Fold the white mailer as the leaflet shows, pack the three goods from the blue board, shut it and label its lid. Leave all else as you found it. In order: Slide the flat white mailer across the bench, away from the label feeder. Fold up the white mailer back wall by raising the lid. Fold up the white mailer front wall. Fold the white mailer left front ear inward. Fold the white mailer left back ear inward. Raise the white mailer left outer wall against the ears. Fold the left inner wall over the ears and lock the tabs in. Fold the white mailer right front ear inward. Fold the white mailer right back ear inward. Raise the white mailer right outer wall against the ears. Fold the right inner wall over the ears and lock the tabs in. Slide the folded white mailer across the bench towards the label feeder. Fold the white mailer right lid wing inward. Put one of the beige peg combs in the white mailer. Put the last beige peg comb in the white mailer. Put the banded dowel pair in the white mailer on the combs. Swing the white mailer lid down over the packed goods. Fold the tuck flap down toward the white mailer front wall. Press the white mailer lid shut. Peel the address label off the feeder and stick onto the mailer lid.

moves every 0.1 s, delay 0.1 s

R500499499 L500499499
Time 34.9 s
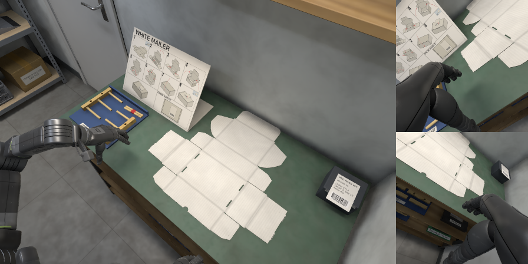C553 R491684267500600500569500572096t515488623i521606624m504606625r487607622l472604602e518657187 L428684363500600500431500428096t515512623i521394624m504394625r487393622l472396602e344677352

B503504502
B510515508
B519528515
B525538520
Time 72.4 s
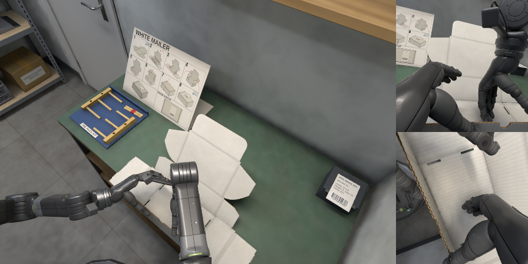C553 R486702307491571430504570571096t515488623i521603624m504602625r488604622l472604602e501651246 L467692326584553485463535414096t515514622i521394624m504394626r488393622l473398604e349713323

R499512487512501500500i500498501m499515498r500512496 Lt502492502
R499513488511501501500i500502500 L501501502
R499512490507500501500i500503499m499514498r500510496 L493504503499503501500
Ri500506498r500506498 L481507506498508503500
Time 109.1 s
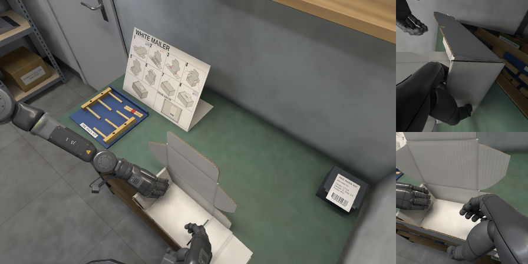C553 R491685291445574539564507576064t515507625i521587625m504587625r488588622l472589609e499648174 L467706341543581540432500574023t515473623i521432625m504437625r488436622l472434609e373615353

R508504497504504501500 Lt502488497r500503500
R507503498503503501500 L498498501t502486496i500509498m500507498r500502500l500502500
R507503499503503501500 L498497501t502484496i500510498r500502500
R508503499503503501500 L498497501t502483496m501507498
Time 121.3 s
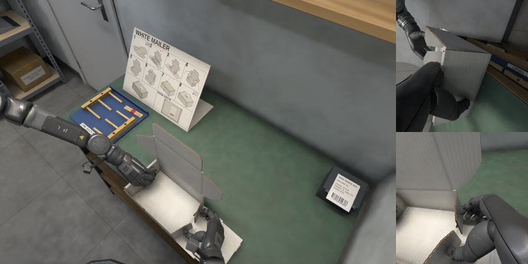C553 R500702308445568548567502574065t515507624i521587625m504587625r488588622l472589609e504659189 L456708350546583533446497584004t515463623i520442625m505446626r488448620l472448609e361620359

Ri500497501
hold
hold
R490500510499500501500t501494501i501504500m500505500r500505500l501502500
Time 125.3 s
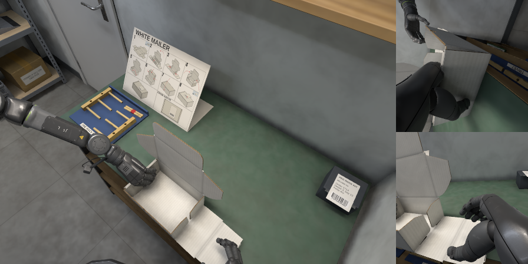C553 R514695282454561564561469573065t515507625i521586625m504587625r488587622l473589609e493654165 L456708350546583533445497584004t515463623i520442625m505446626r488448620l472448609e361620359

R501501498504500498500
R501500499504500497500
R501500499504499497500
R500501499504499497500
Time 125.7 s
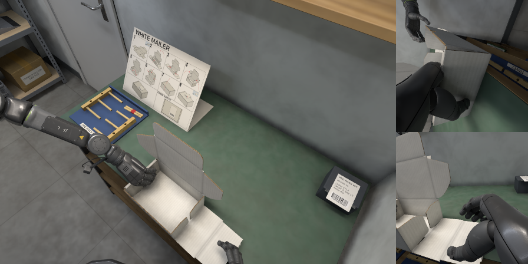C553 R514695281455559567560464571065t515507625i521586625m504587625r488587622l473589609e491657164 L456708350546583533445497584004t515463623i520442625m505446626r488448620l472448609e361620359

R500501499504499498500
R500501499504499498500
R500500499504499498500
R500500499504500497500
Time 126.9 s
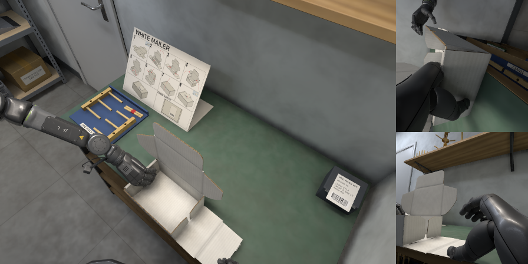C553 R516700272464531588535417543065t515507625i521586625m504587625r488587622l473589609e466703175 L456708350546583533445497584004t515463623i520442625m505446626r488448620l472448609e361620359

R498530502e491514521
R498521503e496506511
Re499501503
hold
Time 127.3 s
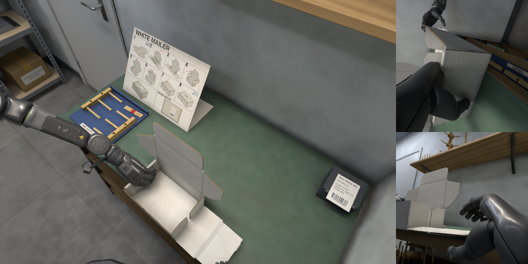C553 R515710272463528589532414540065t515507625i521586625m504587625r488587622l473589609e462711185 L456708350546583533445497584004t515463623i520442625m505446626r488448620l472448609e361620359

hold
R504499509
R507499516
R509499520
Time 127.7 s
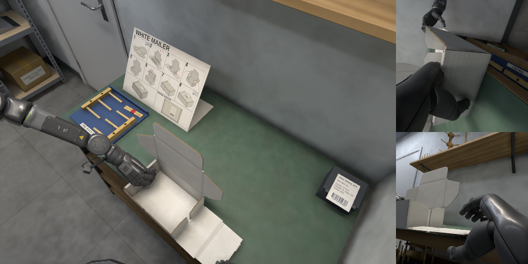C553 R517710275463528589532414540065t515507625i521586625m504587625r488587622l473589609e463711187 L456708350546583533445497584004t515463623i520442625m505446626r488448620l472448609e361620359

R508497520500501501500
R506486515499503504500
R503474510497505507500e500496488
R502467506496506510500e500493480
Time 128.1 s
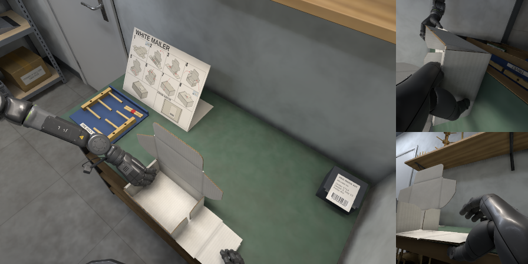C553 R519707281464527589536416540065t515507625i521586625m504587625r488587622l473589609e465711190 L456708350546583533445497584004t515463623i520442625m505446626r488448620l472448609e361620359

R501467507496507511500e500492480
R499472509496508514500e498493481
R497478511496509516500t500501500e498493480
R496482511497509517500e500491480
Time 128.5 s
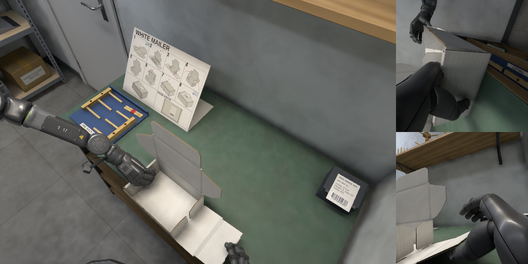C553 R520695283469527591553426541066t515506624i521586625m504587625r488587622l473589609e465708183 L456708351546583533446497584004t515463623i520442625m505446626r488448620l472448609e361620359

R495482512497510517500 L498511501
R495483513497510516500t501502500
R492484516497510516500t502502500
R486485524498508516500
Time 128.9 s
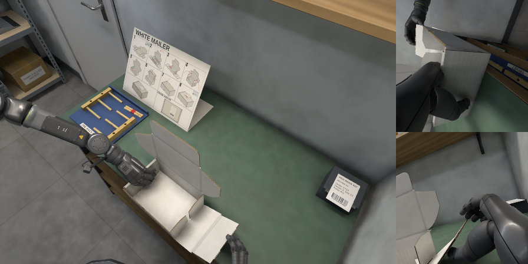C553 R518688288475525594574442535065t514506624i521587625m504587625r488587622l473589609e467702174 L456708351546582532446498584004t515463623i520442625m505446626r488448620l472448609e360621360

R478488532500507514500
R476500535
R477513533501500501500
R480522531501496496500t502500500
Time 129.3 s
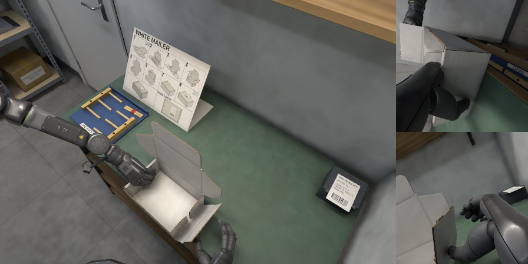C553 R510685299478521595584454529063t515508624i521587625m504587625r488587622l473589609e476694172 L456708351546582532446497584004t515463623i520442625m505446626r488448620l472448609e360621359

R483524528502494493500
R487517519503494487500t500498500
R491508511504494481500e463535532
R494501504505494478500t499497500e470526530
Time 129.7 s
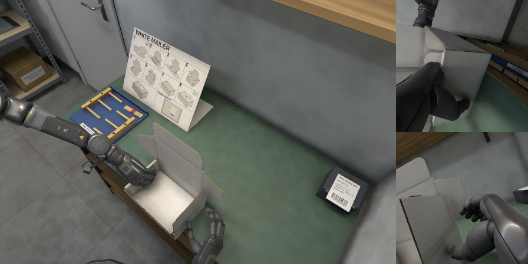C553 R503693308474521594575443534063t516509624i521587625m504587625r488587622l473589609e467708185 L456708350546583533445497584004t515463623i520442625m505446626r488448620l472448609e361620359

R495500503506493477500e478518529
R494500504505493477500t499497500e486513527
R494499505505493477500t499497500e494508524
R494499505505493478500e499505521
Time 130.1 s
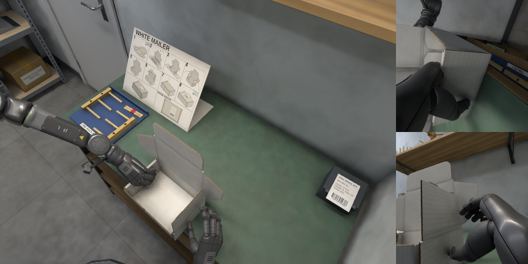C553 R501693309472523593549420535064t515507624i521587625m504587625r488587622l473589609e458716196 L456708350546583533445497584004t515463623i520442625m505446626r488448620l472448609e361620359

R494500504506493477500e503502519
R494499504506493477500t501498500
R494499504505493477500t501500500
R494499504505493477500t501501500
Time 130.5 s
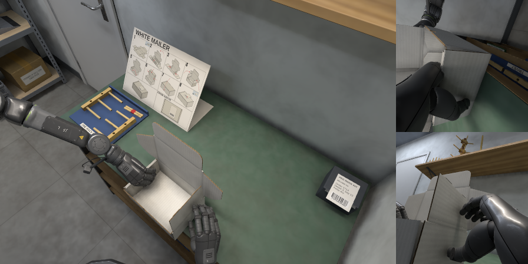C553 R499693310470525592514406530067t515505624i521587625m504587625r488587622l473589609e459717205 L456708351546583533445497584004t515463623i520442625m505446626r488448620l472448609e361620359

R494499504504493477500
R494499505503493477500t500501500
R494499506501493477500
R494499508498494477500i501499501
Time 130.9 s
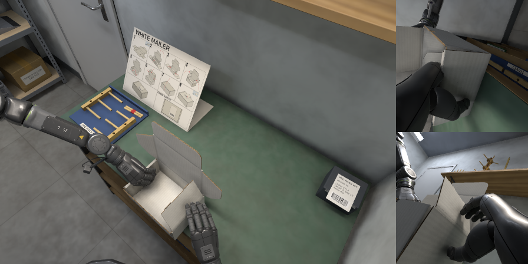C553 R497692311470529591486404526066t515506624i520587625m504587625r488587622l473589609e463715209 L456708351546583533446497584004t515463623i520442625m505446626r488448620l472448609e361620359

R494499510493495477500i502499501
R495499511489497478500
R495499511486499479500
R495501511485500480500e526481492
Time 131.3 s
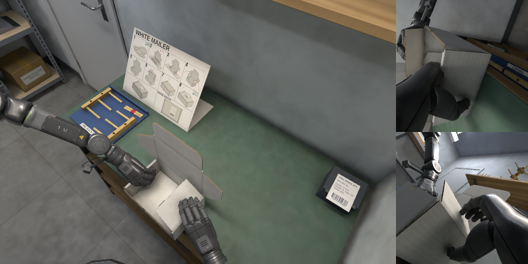C553 R495693314478549584453419535066t515506624i521587626m504587625r488587622l473589609e474709210 L456708350546583533445497584004t515463623i520442625m505446626r488448620l472448609e361620359

R495502511485500481500
R495504510485500481500
R495504509486500481500i500499500
R497503506491500488500
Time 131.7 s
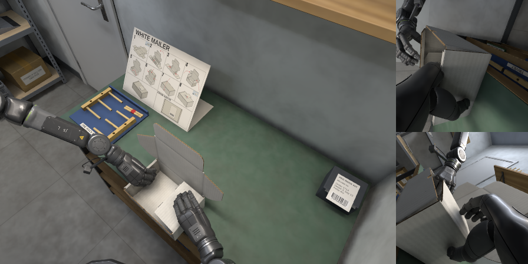C553 R494695317492567574436439548066t515506624i522587626m504587625r488587622l473589609e482703208 L456708350545583533445497584004t515463623i520442625m505446626r488448620l472448609e361620359

R499501503496501495500
Ri500499499
hold
hold
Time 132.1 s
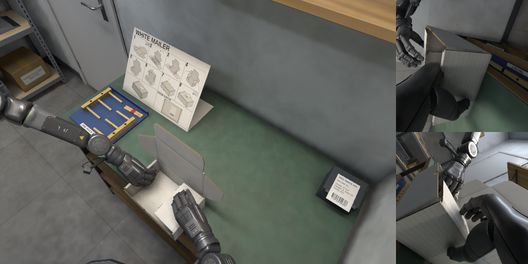C553 R494695317497571570432447551066t515506624i521587625m504587625r488587622l473589609e485700208 L456708350545583533445496583004t515463623i520442625m505446626r488448620l472448609e361620359

hold
R499504503496500494500t500505500i500493501m500495500r500496500l500494500 Lt504472487i500516494m500510495r500501500
R498507503492500489500 Lt505468484i500518492m500512494r500502499
R499509503489500486500t500505500i500499501m500495500r500496500l500495500 Lt505467483i500519492l500501500
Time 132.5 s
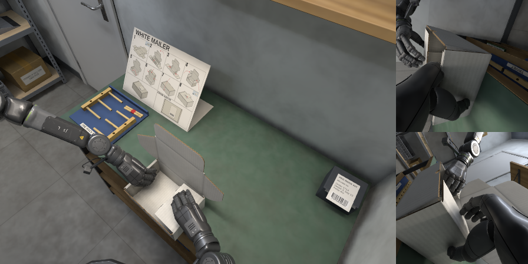C553 R494696317501573568430452553062t515508624i521585625m504584625r488585622l473586609e485699208 L456708350545583533445496583004t515463623i521442625m504446626r488448620l472448609e361619359

R500509502490500487500t500499500m500495500r500495500l500495500 Lm501512494
R500509502491500487500m500495500r500495500l500495500
R500510502492499488500i500501500m500495500r500495500l500495500
R500509502493499489500i500501500m500495500r500495500l500495500
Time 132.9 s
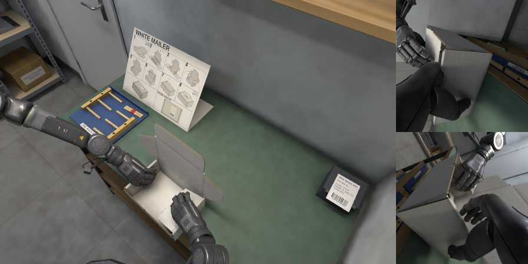C553 R495700317516580557422474558059t515508624i521586626m504578626r488579622l473579609e490694209 L457708351546582534445497583003t517463623i525443625m503447625r488449620l472449609e361620359

R500509501493499490500t500502500m500499500r500498500l500501500
R501507500494499490500t500509500i500497500m500498500l500502500
R501507500496498491500
R502506499497498492500
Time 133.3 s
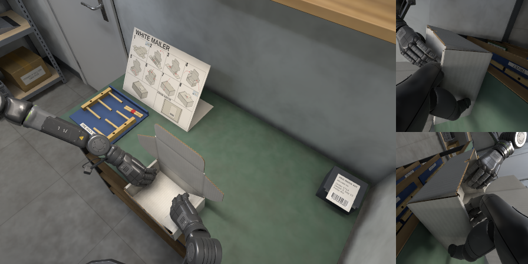C553 R495703317525582552419488558054t515513624i521586626m504577626r488577622l473579609e491693210 L457708351546582534445497583003t517463623i525443625m503447625r488449620l472449609e361620359

R502505499497498493500t500506499i500495499m500496499r500499500l500499500
R502504499498499495500t500505499m500495499r500496500l500496500
R501503500498499497500t500505500i500495500l500495500
R501502500499500498500t500504500i500495500m500495500r500495500l500495500
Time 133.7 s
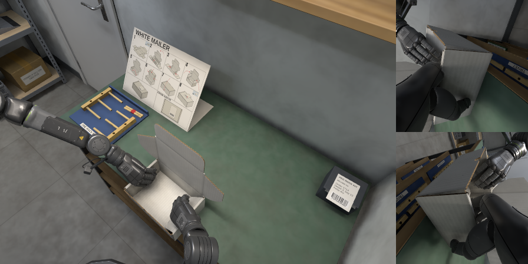C553 R496705316531581550417497556042t515520624i521581625m504573625r488574622l472576609e492692210 L457708351546582534445497583003t517463623i525443625m503447625r488449620l472449609e361620359

R501501500499500498500t500503500m500495500
R501501500499500498500t500505500i500495500m500494500r500496500l500497500
R502501500t501506499i500494500m500494499l500497500
R502501500t501507499i500494500m500494499r500497500l500497500
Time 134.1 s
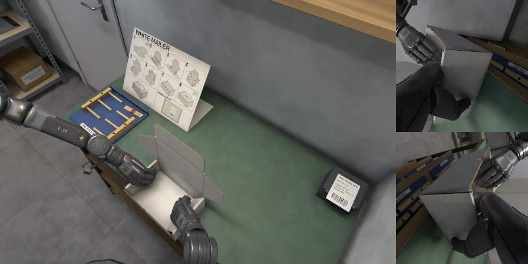C553 R497706316533581549417499556034t515525624i521578625m504570626r488570622l472572609e492691210 L457708351546582534445497583003t517463623i525443625m503447625r488449620l472449609e361620359

Rt501508498i500493499m500493498r500496500l500496500
R501500500t500507499i500493499m500493499l500496500
R501500500t500507499i500493499m500493499r500497500
R501500500t500508498i500494499m501493499r500497500l500497500
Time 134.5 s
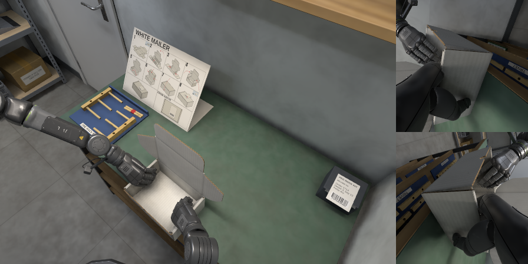C553 R497706315533581549417499556023t516531623i521571625m504567625r488566622l472568609e492691210 L456708351546582534445497583003t517463623i525443625m503447625r488449620l472449609e361620359

R502500500t500509498i500493499m501491498r500497500l500497500
Rt501511497i500492499r500497500l500497500
R502499500500500501500t501512496i500491498m500490497
Rt501513496i499490498m500489497r500498500l500498500
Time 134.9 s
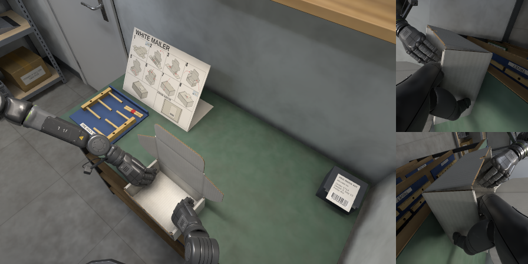C553 R498706315532581549417499556020t516533623i521570625m504566626r488562622l472564609e492691209 L456708351546582534445497583003t517463623i526443625m503447625r488449620l472449609e361620359

R502499500501500501500t501514496
R502498500501501501500t501515495i499489497m500488496
R502498500501501502500t501516494i500489497r500496498
R502497501t501517494i500488497m501487495r500495498
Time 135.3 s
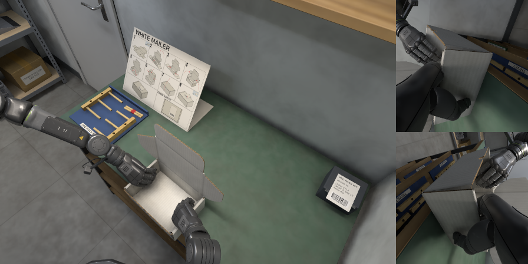C553 R498706315531581550417497556019t516534623i520570625m503565626r488562622l472563609e492691209 L456708351547582534445497583003t517463623i526443625m503447625r488449620l472449609e361620359

R503497500501500501500t502518493
hold
Rt502520492i500487497m500486495
hold
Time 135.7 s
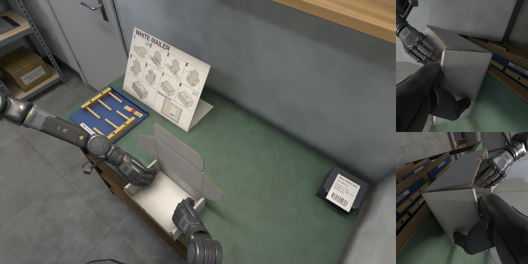C553 R498706315529581551417495555018t516534623i521569625m504565626r488561622l472563609e492691209 L456708351547582534445497583003t517463623i526442625m503447625r488449620l472449609e361620359

Rt502521491i499486496m501486494
Rt502524490i499485496m501484494l500498500
hold
R501498501t502524489i500486496r500496499
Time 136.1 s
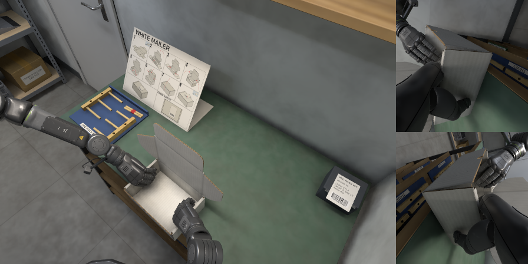C553 R498706315529581551417495555013t516536622i521565625m504562626r488560621l472562609e492691209 L456708351547582534445497583003t517463623i526443625m503447625r488449620l472449609e361620359

Rt503526488i500487496m501485494r500496499l500498500
R500497502501501501500
Rt503527487i499489496m501486494r501496499l500498500
Rt503526487i499488495m501487495r501496499l501498500
